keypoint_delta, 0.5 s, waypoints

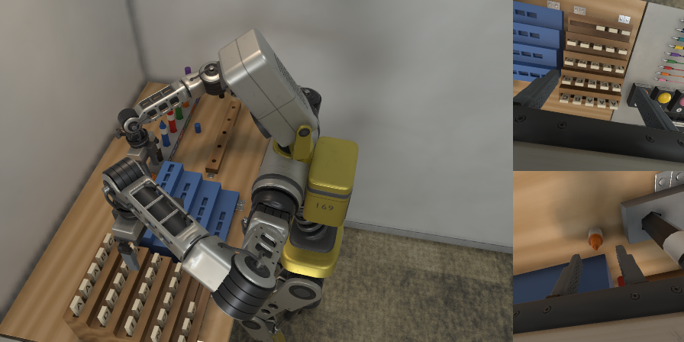R -352 1077 982, 14 99 -3, 24 0 97, 50. L -238 798 513, 0 100 0, -26 0 -97, 110. Base. Camera 1159, 0 74 67, 100 0 0

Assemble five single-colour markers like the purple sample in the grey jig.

R499551497502500501496500502 L500500500 B500500500
